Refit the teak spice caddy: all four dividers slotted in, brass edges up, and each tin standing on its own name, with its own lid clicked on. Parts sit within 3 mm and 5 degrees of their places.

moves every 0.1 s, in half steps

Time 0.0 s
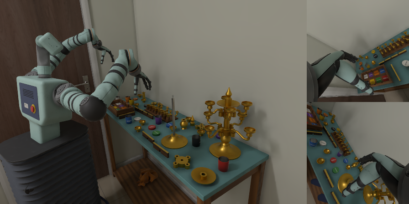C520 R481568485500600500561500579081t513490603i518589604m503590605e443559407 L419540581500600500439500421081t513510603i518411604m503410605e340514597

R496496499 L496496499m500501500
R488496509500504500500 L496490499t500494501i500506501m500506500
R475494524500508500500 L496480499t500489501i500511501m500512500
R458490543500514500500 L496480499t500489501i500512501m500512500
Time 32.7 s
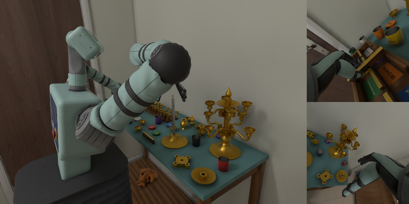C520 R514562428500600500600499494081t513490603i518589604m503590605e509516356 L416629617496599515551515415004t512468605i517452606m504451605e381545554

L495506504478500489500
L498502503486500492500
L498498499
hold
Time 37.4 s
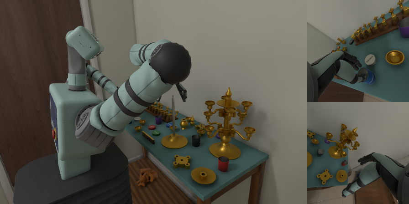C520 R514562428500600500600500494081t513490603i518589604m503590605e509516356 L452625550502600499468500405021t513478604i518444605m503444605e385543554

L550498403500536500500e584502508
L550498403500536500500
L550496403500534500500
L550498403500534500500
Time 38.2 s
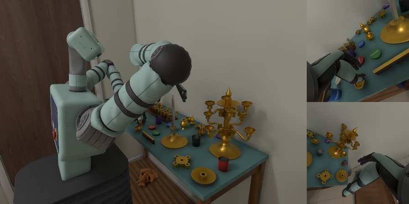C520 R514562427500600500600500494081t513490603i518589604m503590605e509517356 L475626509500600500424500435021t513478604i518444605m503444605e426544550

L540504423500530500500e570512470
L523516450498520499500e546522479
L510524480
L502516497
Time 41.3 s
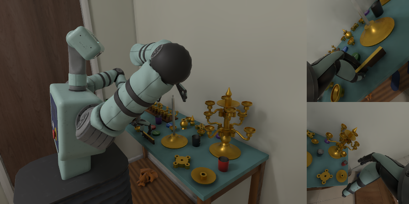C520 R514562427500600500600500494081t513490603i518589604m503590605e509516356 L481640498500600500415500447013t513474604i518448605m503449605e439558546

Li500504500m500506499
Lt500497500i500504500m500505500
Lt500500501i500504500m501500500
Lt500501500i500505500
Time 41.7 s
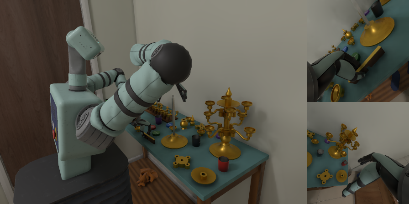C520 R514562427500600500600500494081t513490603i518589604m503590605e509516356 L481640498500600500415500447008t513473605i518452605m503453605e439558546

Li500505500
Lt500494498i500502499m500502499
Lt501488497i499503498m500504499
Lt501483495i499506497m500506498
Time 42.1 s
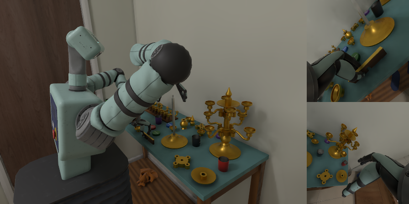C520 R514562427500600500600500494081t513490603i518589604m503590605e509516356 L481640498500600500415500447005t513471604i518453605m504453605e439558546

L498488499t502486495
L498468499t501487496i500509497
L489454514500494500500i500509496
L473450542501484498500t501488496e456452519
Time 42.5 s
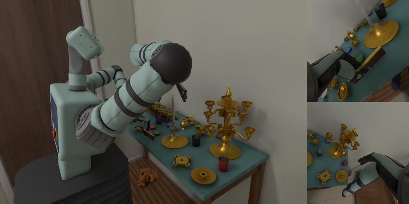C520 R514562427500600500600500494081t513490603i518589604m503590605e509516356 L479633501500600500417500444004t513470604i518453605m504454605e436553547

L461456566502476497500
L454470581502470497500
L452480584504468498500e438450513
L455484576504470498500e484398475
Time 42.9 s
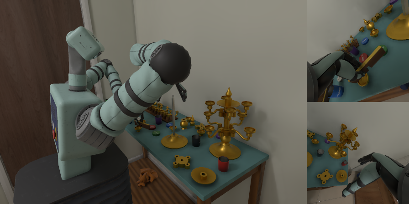C520 R514562428501600500600499494081t513490603i518589604m503590605e509516356 L470627518503600502431503428004t513470604i518454605m504454605e421543552

L458482573504470498500e501386458
L454480581506468499500e461434486
L451480588506464499500e410494520
L447484590506464499500e386530532
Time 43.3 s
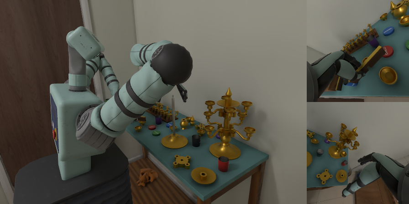C520 R514562427500600500600500494081t513490603i518589604m503590605e509516356 L460624536504600505451506413004t513470604i518454605m504454605e410530550

L446484592506464499500e381540526
L448482593506464499500e389538512
L449482592506466499500e403534500
L451480588506466499500e418528493
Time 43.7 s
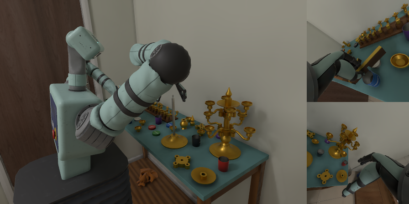C520 R514562428500600500600500494081t513490603i518589604m503590605e509516356 L449620556503600509475509404004t513470604i518454605m504454605e385538553

L450478587507466500500e436518489
L450480587507466500500
L451482588506464499500
L451482588506464499500
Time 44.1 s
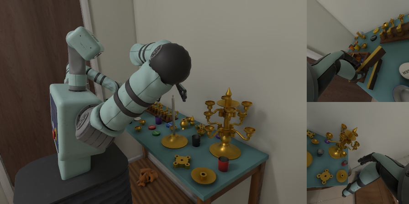C520 R514562428500600500600500494081t513490603i518589604m503590605e509516356 L438617576500599513501512401004t513470604i518454605m504454605e372541550

L451480588507466500500
L451480588507466500500i499507497m500506497
L451480588506466502500
L451480588506466502500
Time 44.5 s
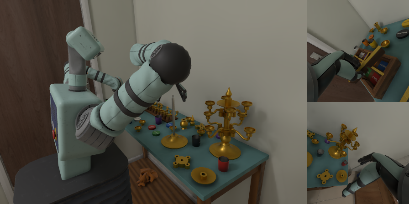C520 R514562428500600500600500494081t513490603i518589604m503590605e509516356 L427613596496599515527516405004t513470604i518453605m503454605e369541549

L452480587506466502500
L452486587508468503500
L452494587508472503500
L454512585504478501500e539502514
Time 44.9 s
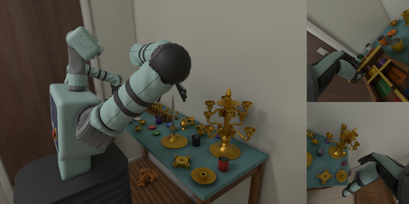C520 R514562428501600500600499494081t513490603i518589604m503590605e509516356 L415612616490598517548519414004t513470604i518453605m503454605e373542550

L454528581504488501500
L459538572504496501500
L466544559
L479540534
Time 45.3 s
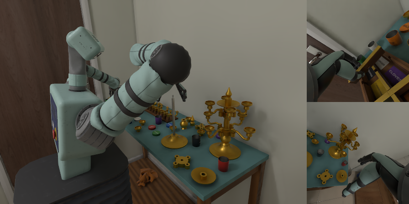C520 R514562428501600500600499494081t513490603i518589604m503590605e509517356 L407622631489598517551520416004t513470604i518453605m503454605e380545553

L494530511
L500514500
L502502497
hold
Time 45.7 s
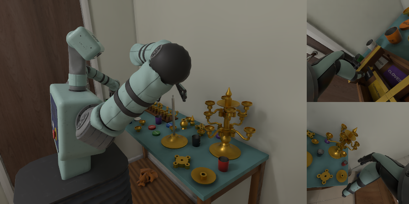C520 R514562428500600500600500494081t513490603i518589604m503590605e509517356 L406625632490598518551521416004t513470604i518453605m503454605e383547555

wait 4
L501494496
hold
hold
hold
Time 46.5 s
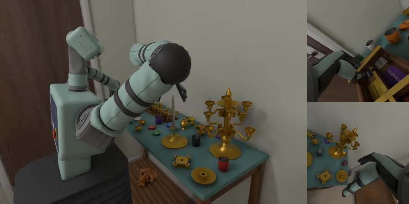C520 R514562428500600500600500494081t513490603i518589604m503590605e509517356 L407625631490598518551521416004t513470604i518453605m503454605e383547555

L500500497498506503500
L498504496496510505500
L498506496498508503500
L500504497
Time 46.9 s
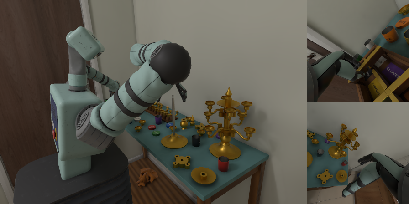C520 R514562428500600500600500494081t513490603i518589604m503590605e509516356 L406627631488598517546520413004t513470604i518453605m503454605e383547555

L500504497t500487495m500506497
L500502497
L504500498
L507498498
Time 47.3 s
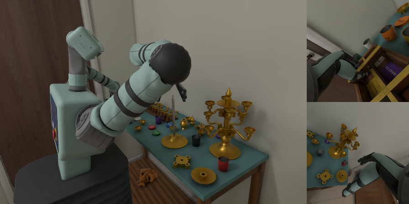C520 R514562428500600500600499494081t513490603i518589604m503590605e509516356 L407628631488598517546520413004t513470604i518453605m503454605e384548555

L506498495498500499500
L502498494495500496500
L498500496490500493500
L496502499483500490500
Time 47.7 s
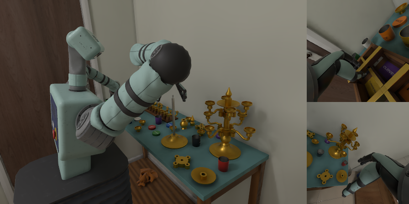C520 R514562428500600500600500494081t513490603i518589604m503590605e509516356 L408628631490599514546517413004t513470604i518453605m503454605e384548555

L493504502480500487500
L495506504480500487500
L496504502486500492500
L498498499495500496500
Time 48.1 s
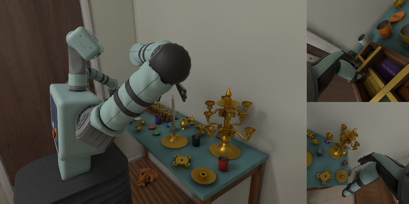C520 R514562428500600500600500494081t513490603i518589604m503590605e509517356 L407630632499600499547500412004t513470604i518453605m503454605e384549555

hold
hold
Lt500488496m501507497
hold
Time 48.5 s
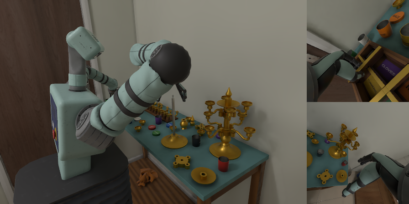C520 R514562428500600500600499494081t513490603i518589604m503590605e509517356 L407630632499600499547499412004t513470604i518453605m503454605e384549555

hold
L500500497501500496500
L498504496500500490500
L498506496
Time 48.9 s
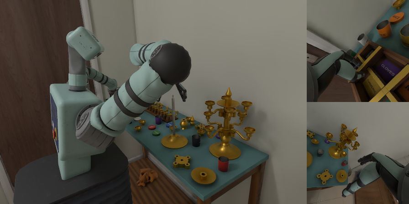C520 R514562428500600500600500494081t513490603i518589604m503590605e509517356 L407631632503600499547498412004t513470604i518453605m503454605e383549555

L498508496
L500504497
hold
hold
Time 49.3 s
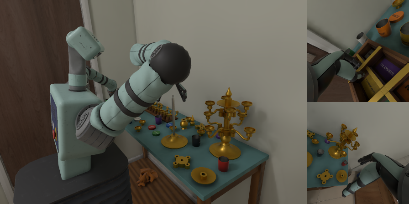C520 R514562428500600500600499494081t513490603i518589604m503590605e509517356 L407633632503600499547497412004t513471604i518453605m503454605e384550555

hold
hold
L500502497
L500508497
L500510497
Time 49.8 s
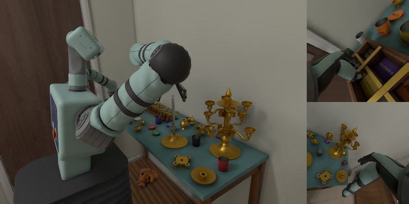C520 R514562428500600500600499494081t513490603i518589604m503590605e509517356 L407634632503600499547497412004t513471604i518453605m503454605e384551556

L500508497
L500502497
hold
hold
L500498497
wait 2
Lt500494498i500503499m500504498
L500500497t500501500i500501500m500501500
L500498497i500499500m500499500
Lt500501500i500498500m500498500
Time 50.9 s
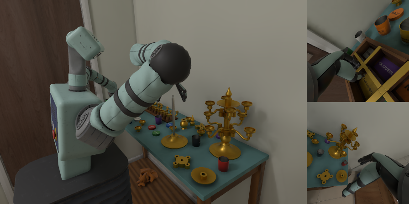C520 R514562428500600500600500494081t513490603i518589604m503590605e509516356 L407636632503600499547497412007t513472604i518452605m503453605e385552556

Lt500502500i500497500m500497500
L500490497t500503500i500497500m500497500
L500474497t500506500i500494500m500492500
L496458495t500504500i500494500
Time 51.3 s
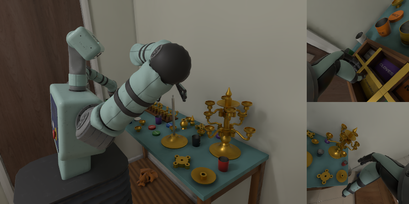C520 R514562428500600500600500494081t513490603i518589604m503590605e509517356 L407633632503600499547497412016t512476604i518448605m503448605e384551556

L484442481505500504500m500494500
L472434467510498507500
L468446463511498508500
L470468467510498507500i500499500
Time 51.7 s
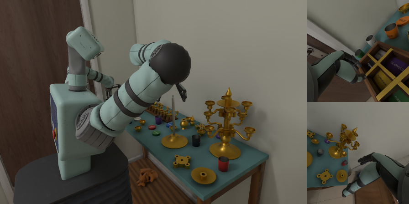C520 R514562427500600500600499494081t513490603i518589604m503590605e509516356 L401621626499600506547506412021t512478604i518444605m503444605e373544551

L483486480
L496494492
L501496498500500500500
hold
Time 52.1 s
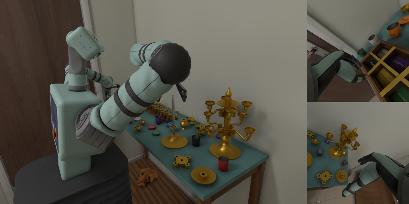C520 R514562428500600500600500494081t513490603i518589604m503590605e509517356 L400621625498600507548507412022t512478604i518444605m503443605e369544550

hold
B502494500
B505482500
B509469500
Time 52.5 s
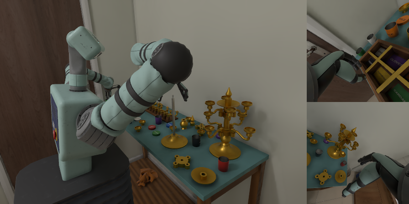C520 R516561425501600499600499495081t513490603i518589604m503590605e511517354 L403622622498600506548506412022t512478604i518444605m503443605e372544547

B512458500
B514450500
B516444500
B517441500
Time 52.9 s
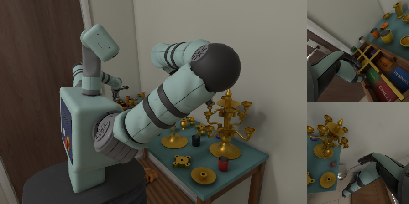C520 R536562408500600500600500494081t513490603i518589604m503590605e528517338 L422620605498600507548507412022t512478604i518444605m503443605e388544532

B517441500
B516444499
B514450499
B512459500
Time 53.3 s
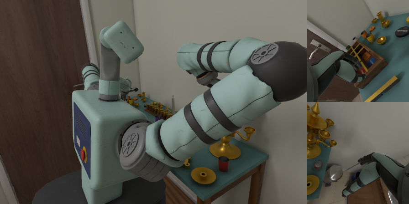C520 R554562391500600500600500494081t513490603i518589604m503590605e546516322 L440620589497600507548508412022t512478604i518444605m503443605e407544515

B509470500
B505483500
hold
hold
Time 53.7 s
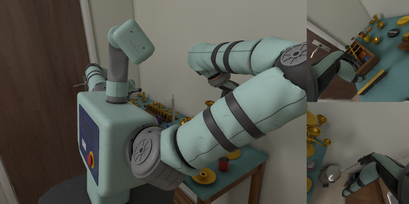C520 R559562387500600500600500494081t513490603i518589604m503590605e553516316 L445620584498600507548507412022t512478604i518444605m503443605e414544509

hold
hold
hold
hold
